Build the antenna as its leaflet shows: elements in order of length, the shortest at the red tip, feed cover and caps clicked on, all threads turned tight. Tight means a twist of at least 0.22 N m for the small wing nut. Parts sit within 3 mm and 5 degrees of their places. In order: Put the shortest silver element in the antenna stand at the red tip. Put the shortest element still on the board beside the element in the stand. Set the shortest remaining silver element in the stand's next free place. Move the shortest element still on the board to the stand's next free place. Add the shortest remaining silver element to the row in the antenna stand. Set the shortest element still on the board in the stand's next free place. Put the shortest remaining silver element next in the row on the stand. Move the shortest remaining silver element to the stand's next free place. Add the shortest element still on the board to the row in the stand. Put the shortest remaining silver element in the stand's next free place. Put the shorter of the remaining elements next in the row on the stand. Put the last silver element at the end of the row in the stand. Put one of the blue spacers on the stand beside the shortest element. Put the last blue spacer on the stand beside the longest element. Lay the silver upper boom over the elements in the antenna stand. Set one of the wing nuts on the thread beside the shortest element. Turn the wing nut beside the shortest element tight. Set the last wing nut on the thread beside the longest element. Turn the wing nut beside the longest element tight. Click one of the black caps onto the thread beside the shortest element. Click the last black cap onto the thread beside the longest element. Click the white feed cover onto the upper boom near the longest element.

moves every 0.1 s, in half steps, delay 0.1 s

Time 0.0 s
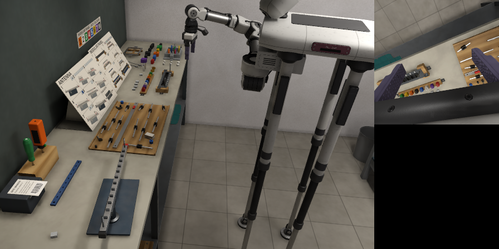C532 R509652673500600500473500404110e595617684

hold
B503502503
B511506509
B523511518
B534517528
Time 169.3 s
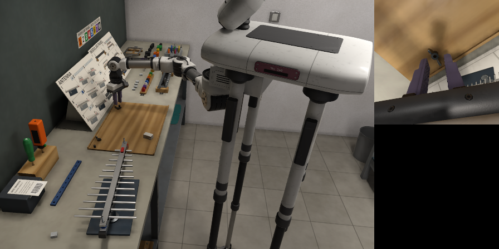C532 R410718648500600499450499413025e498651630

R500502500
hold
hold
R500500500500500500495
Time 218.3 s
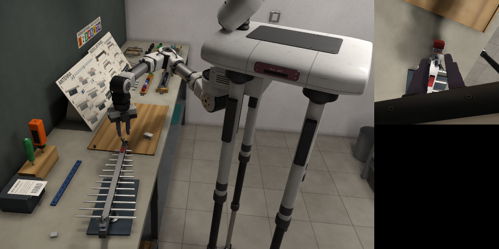C532 R438692536500600500589500545026e480635617

R473508607500514500500e566510547
R472514609502514500500e561508540
R473514607502516500500e554510532
R473516607500516500500e549514527
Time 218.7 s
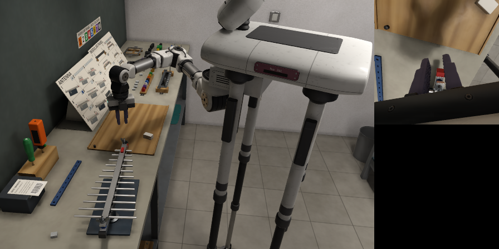C532 R433692557500600500593500537021e493637626

R473518607500516500500e548514525
R473518607502514500500e539512519
R473518605502514500500e533512515
R471520606500516500500e528512512
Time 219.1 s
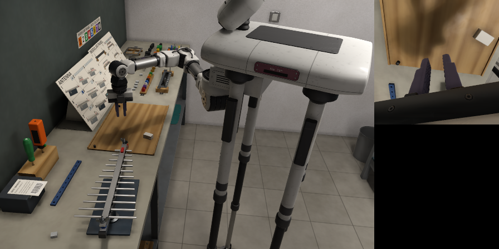C532 R428695579500600500597500526021e503640631

R473522605500516500500
R473522607502516500500
R473522605502516500500
R473522605500516500500e507514504
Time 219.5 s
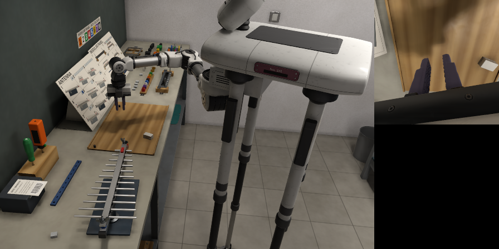C532 R423700602500600500599500515021e508643633

R473524605500514500500e500508500
R471524604502514500500e490512498
R471524604502516502500e484516497
R471524604502516502500e481512494
